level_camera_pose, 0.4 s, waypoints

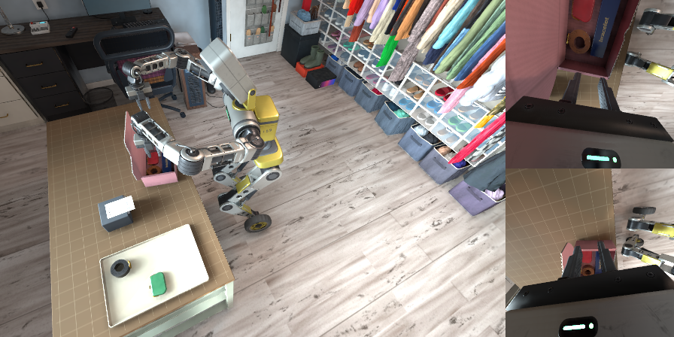R -501 867 1030, 0 100 0, 89 0 45, 29. L -399 908 752, 0 100 0, 97 0 25, 33. Base. Camera 1104, 5 80 60, 100 -6 0
R375717508500600500589500545029 L400727438500600500597500525033 B500500500

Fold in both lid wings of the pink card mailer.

R369711499500600500596500527029 L393713419500600500597500525028
